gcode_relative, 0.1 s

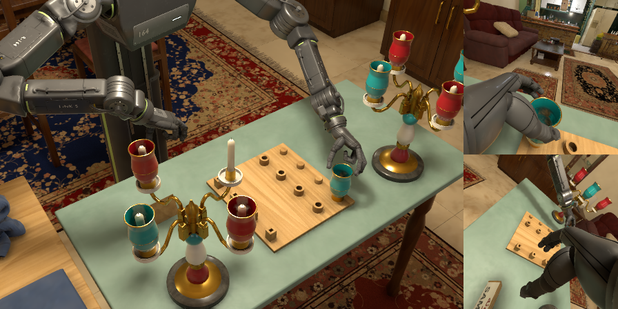R 363 -199 252, 0 0 -100, 34 94 0, 69, tips 12 -2 105, 20 79 106, 5 80 105, -8 33 56, -18 33 50. L 675 156 124, 31 -70 -64, -91 -40 0, 63, tips 13 -1 105, 20 -77 105, 5 -77 105, -9 -34 55, -18 -33 50. Base. Camera 1187 -771 1090, -53 52 -67, 70 71 -1

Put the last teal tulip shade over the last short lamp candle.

T1 G91 G1 X0.0 Y0.0 Z0.0 A0.0 B0.0 C0.0 S69.3
T2 G91 G1 X-0.4 Y-0.1 Z-1.2 A0.0 B0.0 C0.0 S41.0
T2 M100 (thumb) 0.1 -2.7 0.1
T2 M100 (index) 0.0 3.0 0.0
T2 M100 (middle) 0.0 2.9 0.0
